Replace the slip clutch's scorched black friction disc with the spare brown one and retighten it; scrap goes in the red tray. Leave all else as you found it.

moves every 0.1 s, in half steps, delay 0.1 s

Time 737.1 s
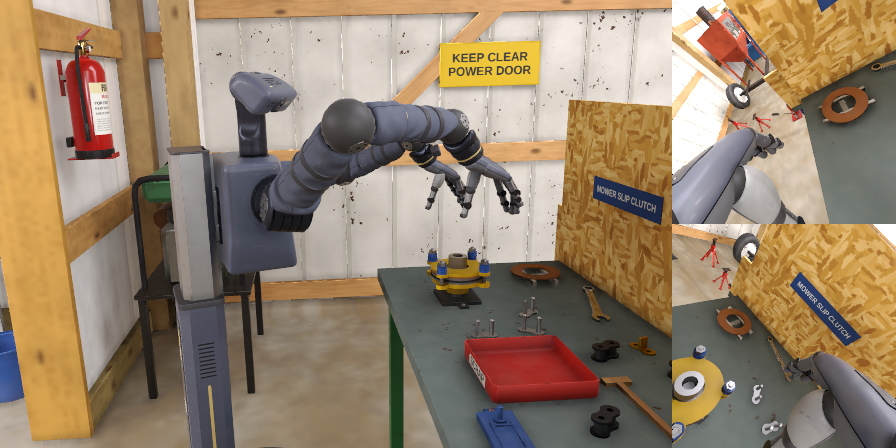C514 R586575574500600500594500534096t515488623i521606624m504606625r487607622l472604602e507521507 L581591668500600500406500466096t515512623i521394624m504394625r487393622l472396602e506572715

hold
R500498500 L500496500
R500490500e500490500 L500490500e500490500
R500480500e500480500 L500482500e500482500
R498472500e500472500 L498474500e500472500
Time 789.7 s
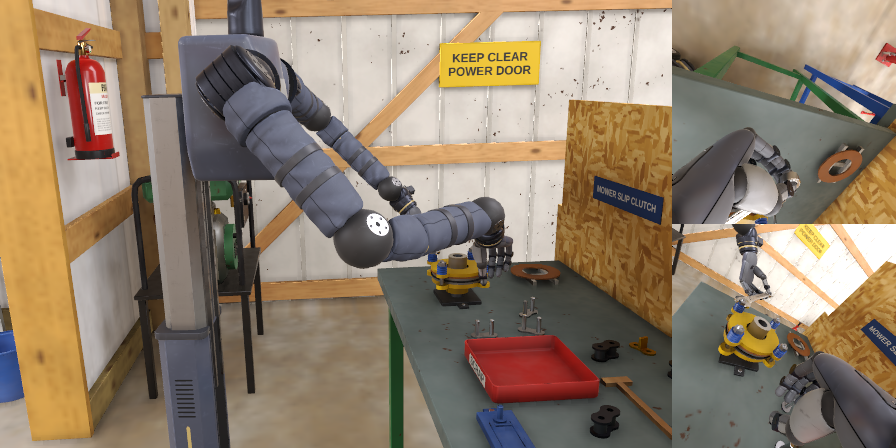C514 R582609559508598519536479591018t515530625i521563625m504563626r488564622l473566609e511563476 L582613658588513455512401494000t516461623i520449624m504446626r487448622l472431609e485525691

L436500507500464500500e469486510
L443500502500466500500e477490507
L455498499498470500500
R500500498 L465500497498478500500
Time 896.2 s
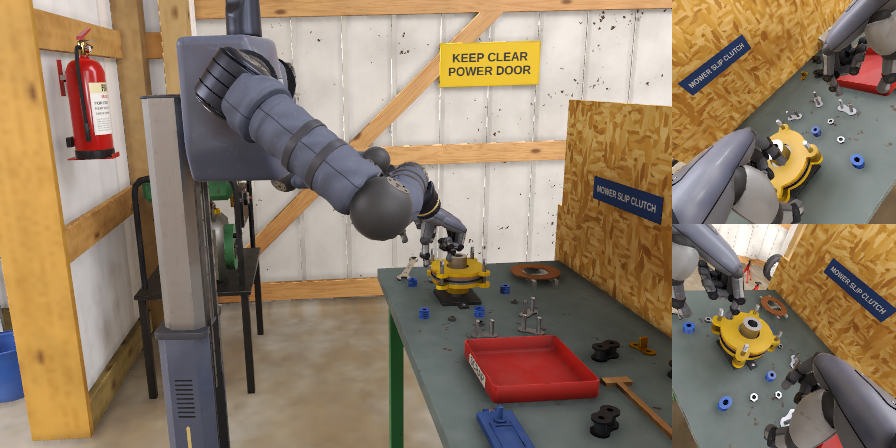C514 R557599558495599511587499549030t515515625i515578626m506544574r490541567l479539560e518548462 L551599603501599487403504524030t515484624i515422625m506456575r490460566l479461560e465569664

R521500445509506506500t501500500i500498500m500500501l501500500 L502500432492462502500t501495499i501507499m500500498r500500498l500500499
R521500445509506506500t500505500i500495500m500500499r500500499l500500499 L500502431490462502500t500499500i500501500m500500499r500500499l501500500
R521500445509506504500t500504500i499500500m499500500r500500501l500500501 L500502431490464500500r500500501
R520502447509506504500i500501500 L500500433490464502500m500500501r500500501
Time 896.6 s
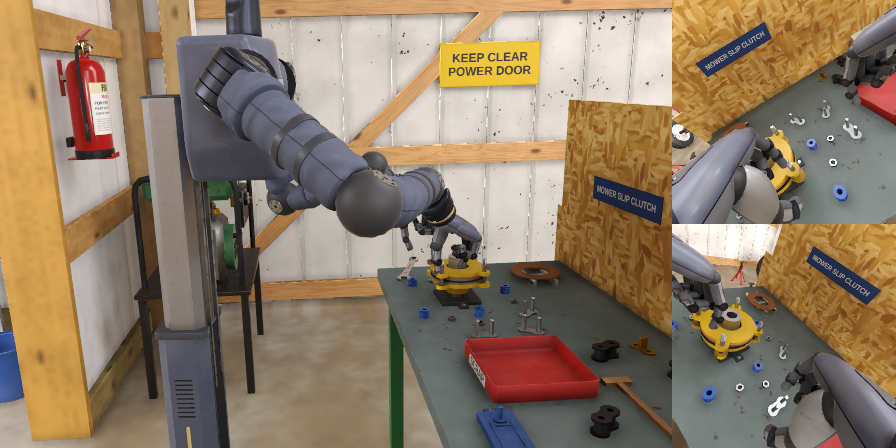C514 R562598546491598518590500544028t515515624i515574626m506544574r490541566l479539559e512544452 L552599588504598480400503495024t515481624i516428625m506456573r490460565l479461559e464580642

R517500456509504504500i500503500m500500501r500500501l500500501 L500500433490464502500e513518424
R515500464507504503500 L501500436492466502500e529510453
R514500469505504503500 L502500451494472501500e530504469
R509500476505504503500 L501500467496480501500e522502479
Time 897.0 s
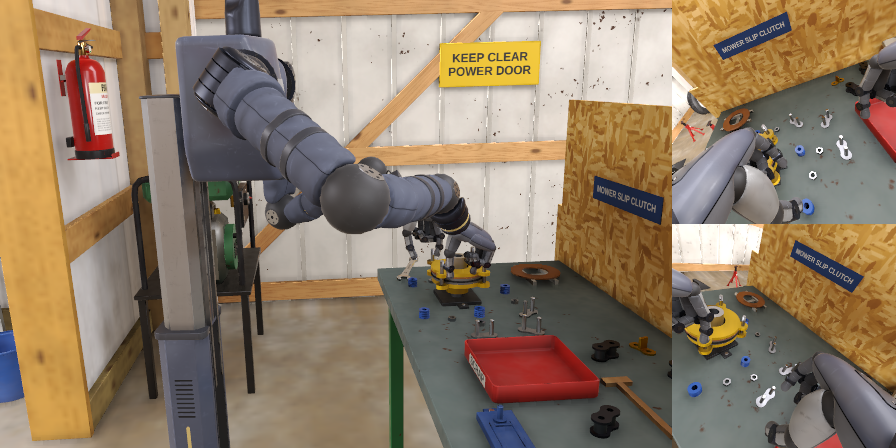C514 R565598536490596525591499541026t515518624i515575625m506543574r490540566l478539560e508540445 L552599572509596475405501469026t515482624i515425625m506456574r490460566l479461560e467585626

R503500487 L499500484e511500492
L499500496498498500500e504500499
hold
R500500502 L500500502
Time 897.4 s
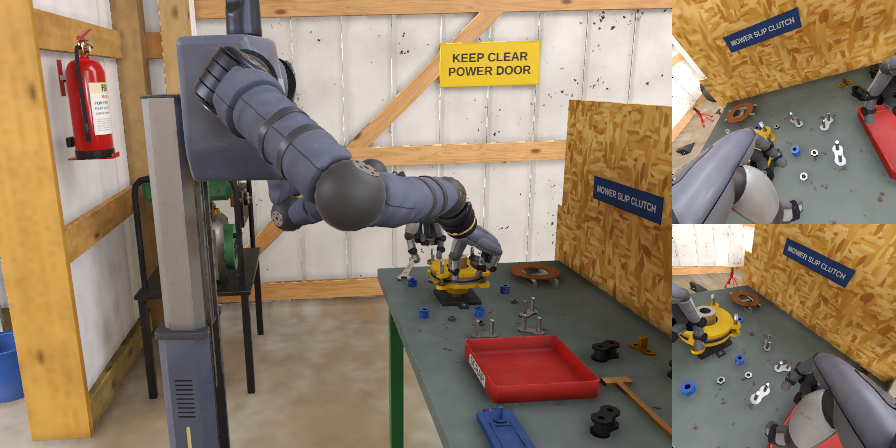C514 R567598532489596527592500539026t515518624i515575625m506543574r490540566l478539560e506539443 L552599568511596474408500460027t515482624i515425625m506456574r490460566l479461560e470585623

hold
hold
R500500500
hold
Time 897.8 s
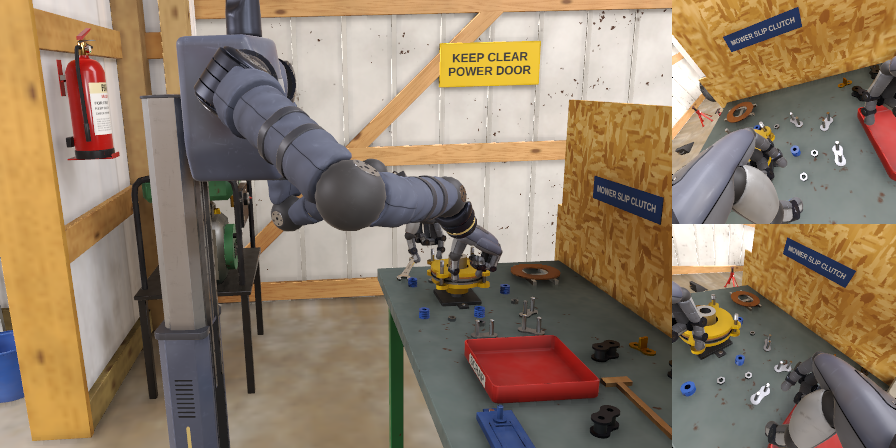C514 R567599533489596527592500539026t515518624i515575625m506543574r490540566l478539560e506539443 L552599568511596473408500460027t515482624i515425625m506456574r490460566l479461560e470585623

R500500502
hold
hold
hold
B502500506
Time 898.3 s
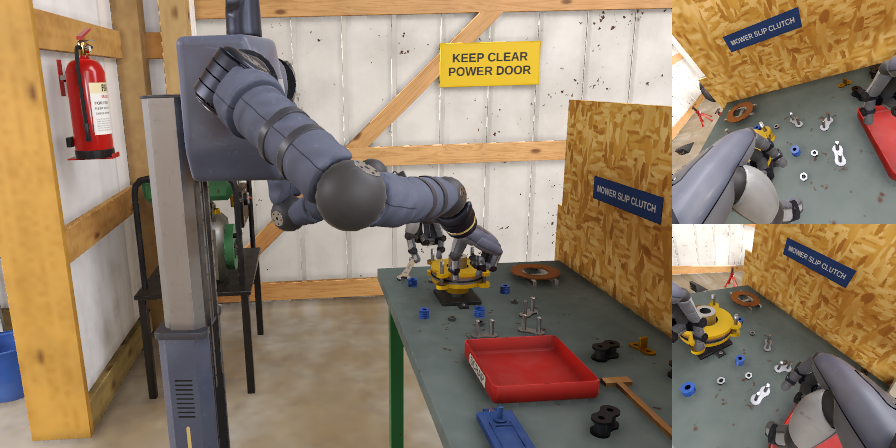C514 R567599533489596527592500539026t515518624i515575625m506543574r490540566l478539560e507539443 L552599568511596473408500460027t515482624i515425625m506456574r490460566l479461560e470585623

B507500518
L500500502 B514500534
B520501549
R508504507 L507504505 B525501560
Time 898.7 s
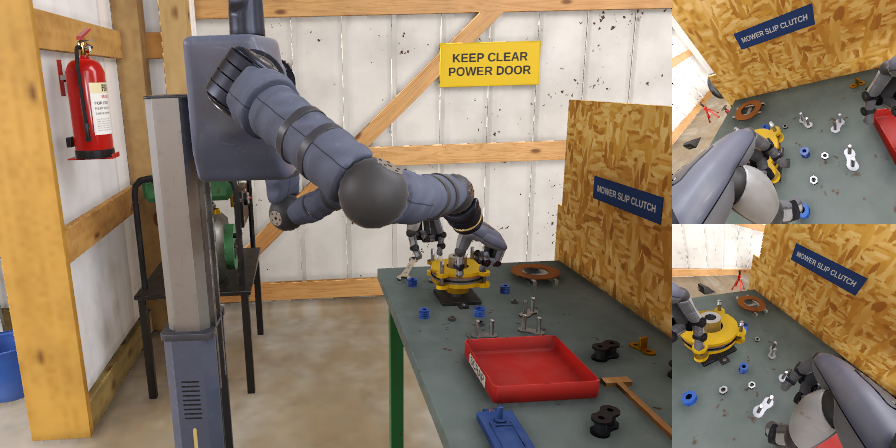C514 R572598541487596526589499546026t515518624i515575625m506543574r490540566l478539560e515539446 L554599575514596474411500454027t515482624i515425625m506456574r490460566l479461560e470585624

B527502566
B528502569
R498498500500498500500 L496498503 B528502567
B525501560
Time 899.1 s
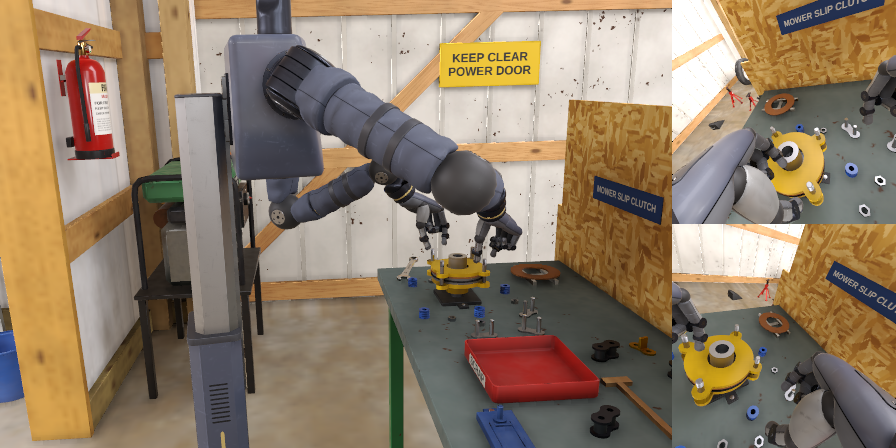C514 R586599569482596523578500563026t515518624i515575625m506543574r490540566l478539560e548539464 L561599599518596478423500437027t515482624i515425625m506456574r490460566l479461560e467585628

B521501552
B516501541
R497498496 L497498496 B511501526
L497498495
